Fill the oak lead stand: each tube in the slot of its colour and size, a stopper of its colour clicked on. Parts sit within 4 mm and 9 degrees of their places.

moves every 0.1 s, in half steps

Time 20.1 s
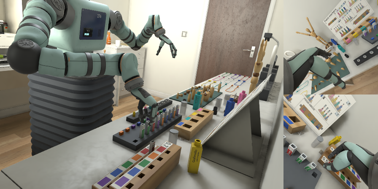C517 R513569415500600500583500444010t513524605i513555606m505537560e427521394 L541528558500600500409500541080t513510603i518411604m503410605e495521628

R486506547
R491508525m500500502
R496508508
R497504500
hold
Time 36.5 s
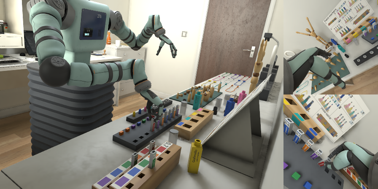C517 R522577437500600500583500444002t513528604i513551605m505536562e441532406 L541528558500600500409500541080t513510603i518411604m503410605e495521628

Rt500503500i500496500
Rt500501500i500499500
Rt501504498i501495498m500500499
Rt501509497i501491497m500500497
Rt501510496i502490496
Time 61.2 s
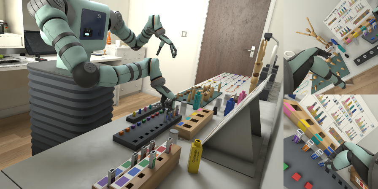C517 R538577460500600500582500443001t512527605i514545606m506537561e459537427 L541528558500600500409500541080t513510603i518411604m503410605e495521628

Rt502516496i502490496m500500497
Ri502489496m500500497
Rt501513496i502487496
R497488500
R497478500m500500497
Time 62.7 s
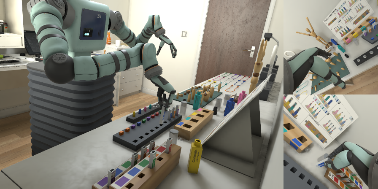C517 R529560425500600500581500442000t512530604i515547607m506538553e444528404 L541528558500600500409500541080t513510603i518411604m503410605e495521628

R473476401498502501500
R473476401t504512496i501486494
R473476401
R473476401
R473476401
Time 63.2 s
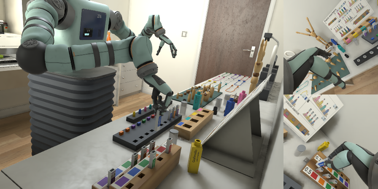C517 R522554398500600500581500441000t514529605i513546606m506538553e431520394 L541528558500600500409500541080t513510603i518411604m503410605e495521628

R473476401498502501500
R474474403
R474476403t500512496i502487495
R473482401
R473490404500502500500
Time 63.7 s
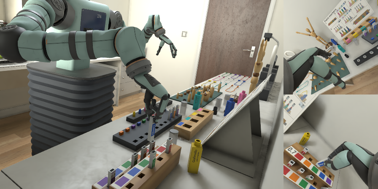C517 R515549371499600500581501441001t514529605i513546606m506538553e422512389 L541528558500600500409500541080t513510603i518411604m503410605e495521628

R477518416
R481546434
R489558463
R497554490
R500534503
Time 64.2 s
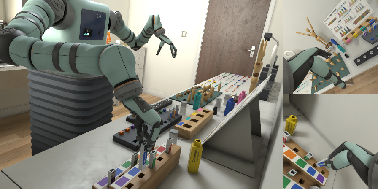C517 R511560356499600500580501440001t514529605i513546606m506538553e421515390 L541528558500600500409500541080t513510603i518411604m503410605e495521628

R498516504
hold
hold
hold
R498498501500496500500
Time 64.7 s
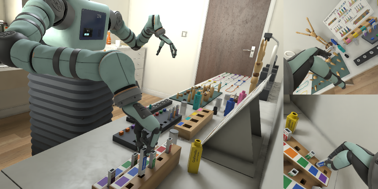C517 R511562356499600500580501440001t514529605i513546606m506538553e421516390 L541528558500600500409500541080t513510603i518411604m503410605e495521628

R498496501498490501500
R498496501498486501500
R498496501500488500500
R498496501500492500500
hold
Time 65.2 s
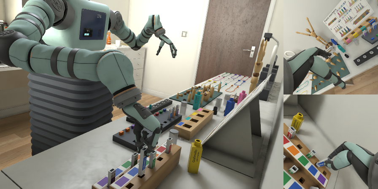C517 R511562356498600499586501448001t514529605i513546606m506538553e421516390 L541528558500600500409500541080t513510603i518411604m503410605e495521628

Rt499512496
hold
R498498501
R498500501
R500502503
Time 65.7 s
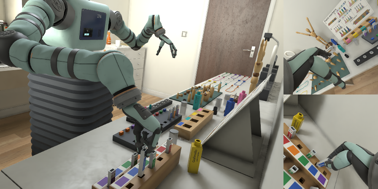C517 R511563356498600499586501448000t511529604i513546606m506538553e421516390 L541528558500600500409500541080t513510603i518411604m503410605e495521628

R500504503
R498504501
R498504501t503512496
R498506501
hold
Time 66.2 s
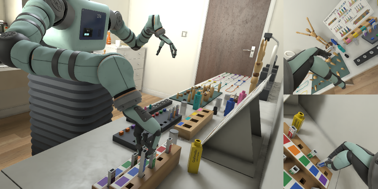C517 R511564357498600499586501448000t512529604i513546606m506538553e421517390 L541528558500600500409500541080t513510603i518411604m503410605e495521628

hold
hold
R497494500
R497486500
R498486501
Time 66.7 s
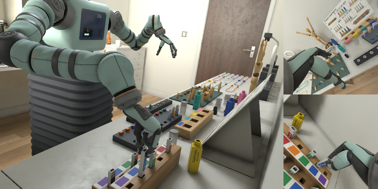C517 R511563356498600499586501448000t512529604i513546606m506538553e421516390 L541528558500600500409500541080t513510603i518411604m503410605e495521628

hold
R497494502
hold
R498496501500502500500
R498498501499508498500
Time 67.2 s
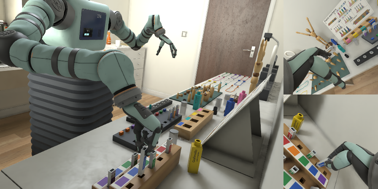C517 R511562357498600499585501447000t512529604i513546606m506538553e421516390 L541528558500600500409500541080t513510603i518411604m503410605e495521628

R498496501500512497500
R497496500500514497500
R497496500500514497500
R498496501500510497500
R498496501
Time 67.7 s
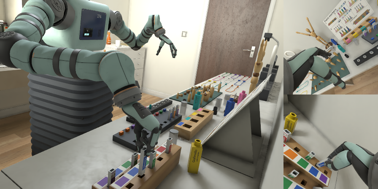C517 R511562357501600499579499438000t512529604i513546606m506538553e421517390 L541528558500600500409500541080t513510603i518411604m503410605e495521628

hold
hold
R498500501
R498502501
R498504501
R498504501
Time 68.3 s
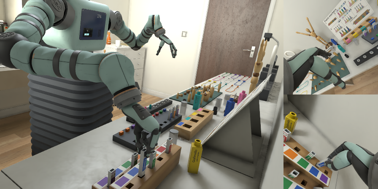C517 R511563357501600499579499438000t512529604i513546606m506538553e421517390 L541528558500600500409500541080t513510603i518411604m503410605e495521628

R498506501
R498506501
hold
hold
hold
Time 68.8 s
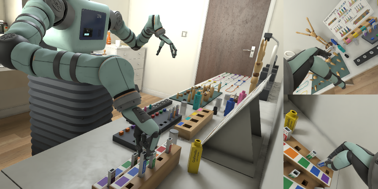C517 R511565357501600499579499438000t512529604i513546606m506538553e421518391 L541528558500600500409500541080t513510603i518411604m503410605e495521628

R497504500
R497514500503500500500
R498518501
R498516501t502509498i502490497
R497510500t501503499i501497499
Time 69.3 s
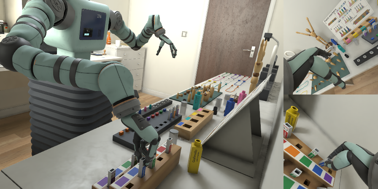C517 R511569356500600501579500438001t512529605i514547606m506538553e421519392 L541528558500600500409500541080t513510603i518411604m503410605e495521628

R498504501t500499500i500501500
Rt500499500
R498494501t500498500i499502500
R498484501t500498500
R499474506t500494500i499507499m500500501
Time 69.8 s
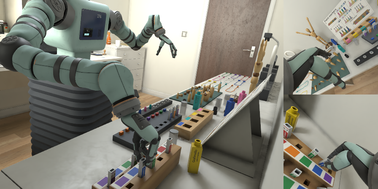C517 R511568357500600501579500438005t512526605i513549606m506538553e421519392 L541528558500600500409500541080t513510603i518411604m503410605e495521628

R505466526t500496500m500501503
R512466554t501499500m500500504
R519478579i500502500m500498507
R526490594500498500500m500498505
R528498600m500500502
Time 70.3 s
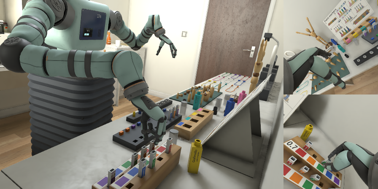C517 R516563375500600500579500439009t513524605i513555605m506536560e422520392 L541528558500600500409500541080t513510603i518411604m503410605e495521628

R528502603m500500502
R527504601500498500500
R525504600500496500500
R525504600m499500501
R527504599
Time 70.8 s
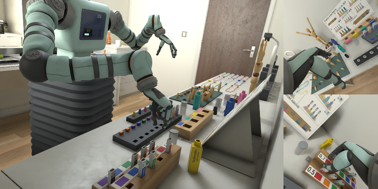C517 R525565403500600500580499440009t513524605i513555605m505536562e432528398 L541528558500600500409500541080t513510603i518411604m503410605e495520628

R528502600501498502500e547520534
R527502601
R525504600500498500500
R525504600
R525504600502496499500
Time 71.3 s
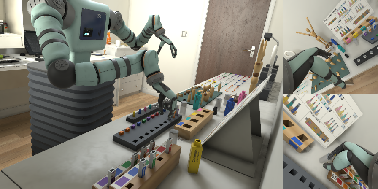C517 R533566430500600500581500441009t513524605i513555605m505536562e445534410 L541528558500600500409500541080t513510603i518411604m503410605e495521628

R527504599
R526504597500498500500e552510559
R524504598e550506560
R524504598500498500500e548504564
R524504595e544502565
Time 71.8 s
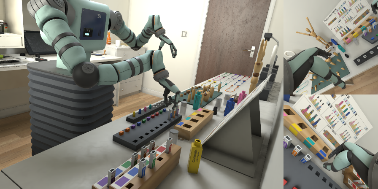C517 R541568457500600500582500443009t513524605i513555605m505536562e459537427 L541528558500600500409500541080t513510603i518411604m503410605e495521628

R520508576
R512510554502498499500
R505508529
R501508507
hold
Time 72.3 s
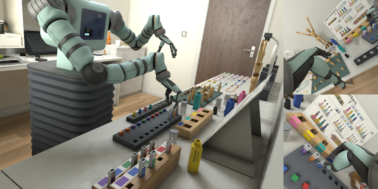C517 R544571468500600500583500444009t513524605i513555605m505536562e464538436 L541528558500600500409500541080t513510603i518411604m503410605e495520628

hold
hold
R497498500
hold
R496498498
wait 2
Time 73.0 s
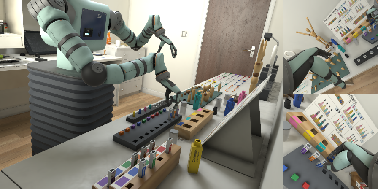C517 R543572467500600500583500444009t513524605i513555605m505536562e464538436 L541528558500600500409500541080t513510603i518411604m503410605e495520628

hold
R498504497
R498512497t500503500i500497500
R496518498499502498500t499506500i500495500
R496518498i500495500
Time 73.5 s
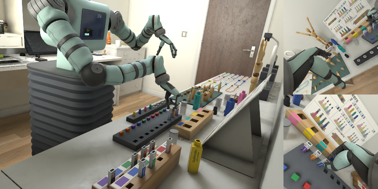C517 R543575467500600500582499443004t513527605i513552606m505536562e463538436 L541528558500600500409500541080t513510603i518411604m503410605e495520628

R497512500500500500500t500505500i501494500
R499506498t501505500i501494500
Rt500502499i500498499
Rt501506498i501495498
R497498500t501510496i501491496m501500497
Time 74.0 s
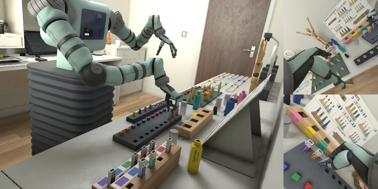C517 R543577467500600500582500443000t513530605i513549605m505537562e463539436 L541528558500600500409500541080t513510603i518411604m503410605e495520628

Rt501511496i502489496
hold
Rt501511496m500500497
R497496500
R497488500m500500497
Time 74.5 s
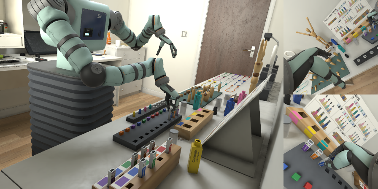C517 R543577467500600500582500443000t513531604i514549605m506537557e463539436 L541528558500600500409500541080t513510603i518411604m503410605e495520628

R497478500
R499464498t501510497m500500497
R495456494e508490494
R481458464e491494469
R470464430m500501498e471500447
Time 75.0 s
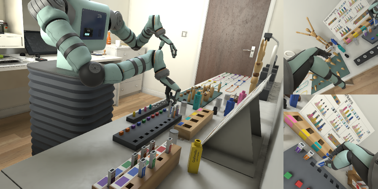C517 R541568462500600500582500443000t512531604i514548605m506537554e462538433 L541528559500600500409500541080t513510603i518411604m503410605e495520628

R462472410e458502437
R456480402e449498433
R455484401497502500500e447494433
R456484402e445488434
R459482403
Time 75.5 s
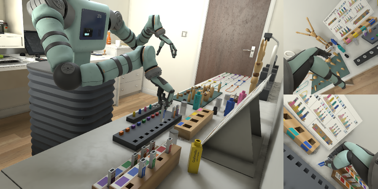C517 R530563435501600499582499443000t512531604i514548605m506538553e448537415 L541528558500600500409500541080t513510603i518411604m503410605e495521628

R459482403
R457484401
R457484401500502500500
R457482401
R457482401e437462456
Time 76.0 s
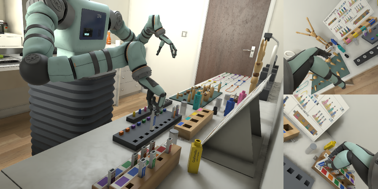C517 R518559408501600499582499442000t512531604i514548605m506538553e431530400 L541528558500600500409500541080t513510603i518411604m503410605e495521628

R456484402499500498500e438460460
R456484402499502498500
R459484403
R459482403
R457486404497500500500
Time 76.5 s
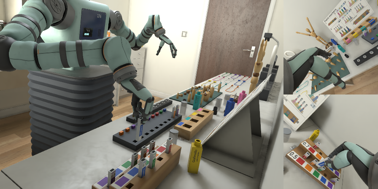C517 R507555381502600499581498442000t512531604i514548605m506538553e414520391 L541528558500600500409500541080t513510603i518411604m503410605e495521628

R458496405t502511496
R464524416
R471552434499502498500
R483560462
R493556488
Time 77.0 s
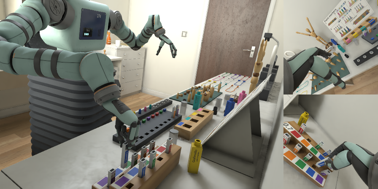C517 R499566364502600498581497441000t513531604i514549605m506538553e406519391 L541528558500600500409500541080t513510603i518411604m503410605e495521628

R497536500
R498516504
R498504504
hold
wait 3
R500496503
